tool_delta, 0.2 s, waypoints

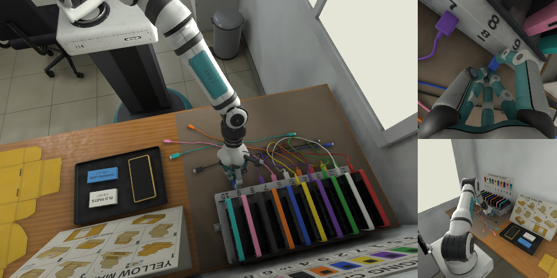R 71 756 169, 4 83 -56, -99 9 7, 0, tips 0 -8 148, 39 -15 146, 7 3 150, -3 6 150, -8 -2 151. Base. Camera 1599, -2 92 39, 100 2 0

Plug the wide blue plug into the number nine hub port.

R503499501500499500505t500511494i491505497m485486490r510483490l519506489 B500500500
